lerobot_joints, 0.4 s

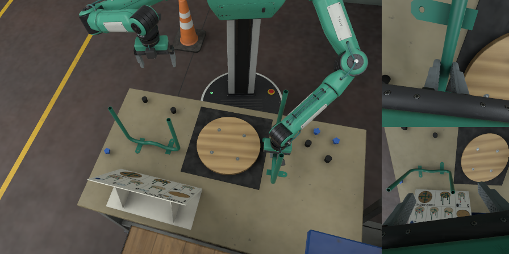R joints 78 64 -53 121 -81 115 -123, 463 -333 533, 0 0 -100, 0 100 0, 110. L joints 61 23 -90 70 69 -71 43, 638 128 89, -1 0 -100, -13 -99 1, 18. Torso joints 773. Base. Camera 1224 -56 1431, -48 -13 -87, -6 99 -12
{"right_j1.pos": 78.0, "right_j2.pos": 63.6, "right_j3.pos": -52.7, "right_j4.pos": 120.6, "right_j5.pos": -80.8, "right_j6.pos": 115.3, "right_j7.pos": -122.7, "right_grip.pos": 100, "left_j1.pos": 61.3, "left_j2.pos": 22.7, "left_j3.pos": -90.1, "left_j4.pos": 69.5, "left_j5.pos": 68.8, "left_j6.pos": -70.7, "left_j7.pos": 42.8, "left_grip.pos": 17, "t1.pos": 773.1, "forward.pos": 0.0, "left.pos": 0.0, "turn_left.pos": 0.0}

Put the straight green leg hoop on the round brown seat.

{"right_j1.pos": 78.0, "right_j2.pos": 63.5, "right_j3.pos": -52.7, "right_j4.pos": 120.6, "right_j5.pos": -80.8, "right_j6.pos": 115.4, "right_j7.pos": -122.6, "right_grip.pos": 100, "left_j1.pos": 61.4, "left_j2.pos": 22.9, "left_j3.pos": -90.0, "left_j4.pos": 69.7, "left_j5.pos": 68.8, "left_j6.pos": -70.8, "left_j7.pos": 42.8, "left_grip.pos": 8, "t1.pos": 773.2, "forward.pos": -44.4, "left.pos": -107.5, "turn_left.pos": 3.7}
